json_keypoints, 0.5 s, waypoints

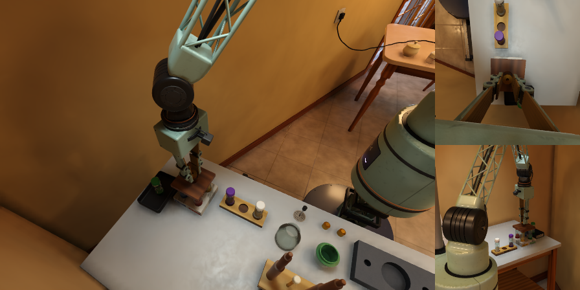R 687 455 170, 0 -1 -100, 13 99 -1, 28. Camera 416 755 771, 32 -56 -76, -88 -47 -2
{"arm": {"points": [686.8, 455.6, 290.4, 683.4, 430.9, 170.6, 689.7, 478.9, 170.3]}}

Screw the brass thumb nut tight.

{"arm": {"points": [687.2, 455.9, 290.4, 669.4, 443.2, 170.5, 704.8, 468.1, 170.4]}}
